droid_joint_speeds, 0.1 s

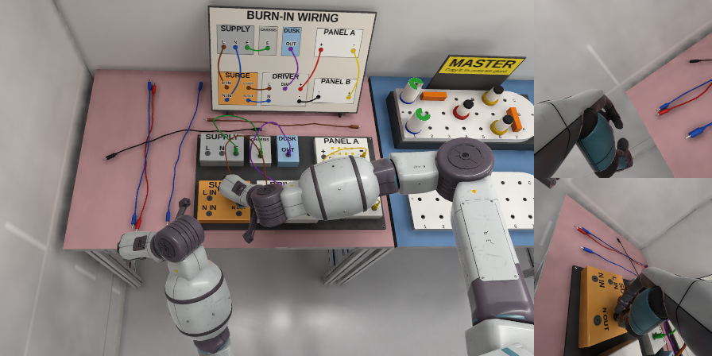R joints 91 25 -106 106 31 -61 59, 655 73 65, 21 -19 -96, 79 62 5, 0, tips 20 50 151, 34 67 153, 8 64 153. L joints 23 2 4 122 -38 -115 47, 539 360 102, -1 1 -100, -27 -96 -1, 10, tips 24 -37 134, 26 -80 135, 9 -55 93. Torso joints 552. Base. Camera 216 198 1201, 38 -18 -91, -28 -96 7

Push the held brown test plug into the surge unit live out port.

[-0.02, 0.00, -0.01, -0.01, -0.04, 0.01, 0.02, 1.00, 0.000, 0.000, 0.000, 0.000, 0.000, 0.000, 0.000, 0.000, 0.000, 0.00, 0.00, 0.00, 0.01, 0.00, 0.00, 0.00, 0.91, 0.000, 0.000, 0.000, 0.000, 0.000, 0.000, 0.000, 0.000, 0.000, -0.001, 0.000, 0.000, 0.00]
